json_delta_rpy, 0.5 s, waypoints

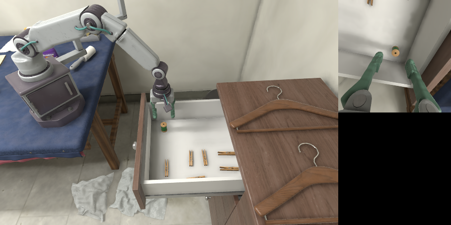R 442 267 120, 0 0 -100, -71 -70 0, 57. Camera 871 -118 751, -49 47 -74, 73 69 -4

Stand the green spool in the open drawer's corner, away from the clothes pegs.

{"arm": {"position": {"x": 15.0, "y": -5.3, "z": 80.9}, "rotation": {"roll": -0.3, "pitch": 0.1, "yaw": -1.4}, "grip": 0.80}}
